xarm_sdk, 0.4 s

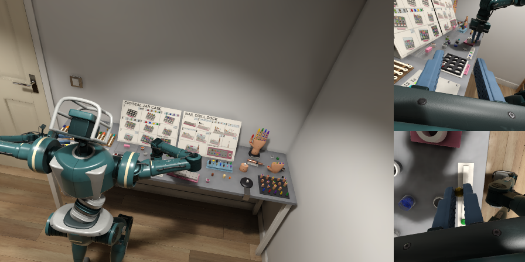R 342 -317 60, 3 -11 -99, -97 -23 0, 13. L 329 241 187, 25 -97 1, -97 -25 1, 44. Base. Camera -845 -467 1369, 78 -3 -63, 9 -98 16
right.set_servo_cartesian([341.8, -316.9, 59.9, 179.9, -6.7, -76.7])
right.set_gripper_position(98)
left.set_servo_cartesian([328.5, 241.2, 187.0, 64.3, -89.2, 40.3])
left.set_gripper_position(336)
base.move(0.0, 0.0, 0.0)

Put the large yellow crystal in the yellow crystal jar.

right.set_servo_cartesian([388.0, -269.5, 88.1, 179.8, -6.9, -59.4])
right.set_gripper_position(0)
left.set_servo_cartesian([328.6, 241.1, 187.1, 65.2, -89.2, 39.4])
base.move(-0.2, -0.2, 0.0)
